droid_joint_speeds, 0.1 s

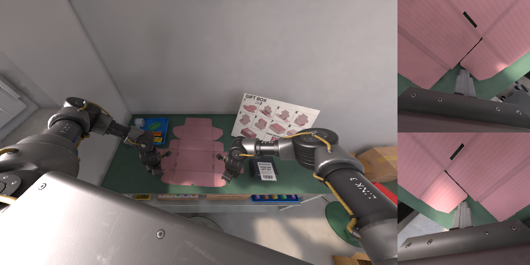R joints 72 2 -120 83 -58 -16 99, 436 -57 792, 1 -1 -100, 95 -30 2, 0. L joints 69 46 -123 110 -47 -30 100, 348 325 792, 1 1 -100, -73 -68 -1, 0. Torso joints 853. Base. Camera 124 22 1543, 60 18 -78, 29 -96 0

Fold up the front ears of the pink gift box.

[-0.08, 0.08, 0.05, 0.33, -0.12, -0.25, 0.41, 1.00, -0.02, 0.01, -0.03, 0.09, 0.02, -0.10, -0.13, 1.00, 0.000, 0.000, 0.000, 0.00]
